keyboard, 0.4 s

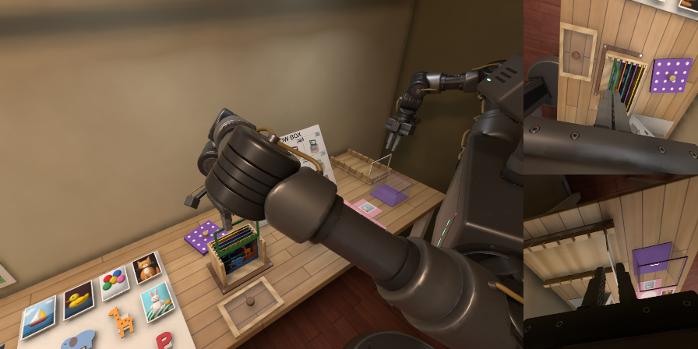R 555 576 1051, -25 96 -16, 54 0 -84, 18. L -121 500 518, 0 100 -1, -55 0 84, 1. Base. Camera 721, -3 55 84, 100 5 0

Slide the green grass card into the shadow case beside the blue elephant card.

R> a1 f11 L> d1 f17 w4 x1
